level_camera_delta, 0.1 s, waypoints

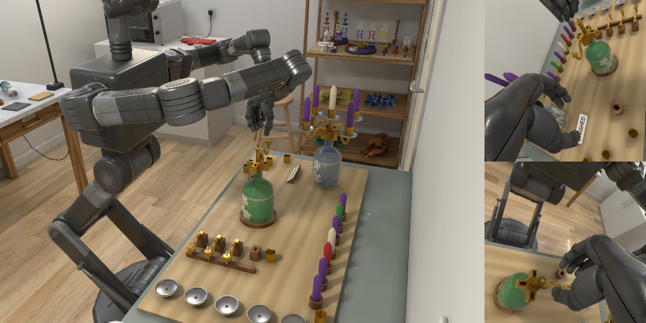R 44 495 1104, 1 100 0, -71 1 70, 31, tips 15 24 124, 21 70 125, 4 69 125, -13 69 122, -27 71 109. L 68 515 1371, 0 100 0, -33 0 94, 47, tips 14 -16 124, 24 -78 125, 6 -77 125, -10 -40 66, -21 -39 60. Base. Camera 1571, -1 48 88, 100 2 0

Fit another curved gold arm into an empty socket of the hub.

R490460460500552500499t500501500i500500500m500500500r500500500l500500500 L499499499500500500501t500500500i500500500m500500500r500499498l500500500 B500501500
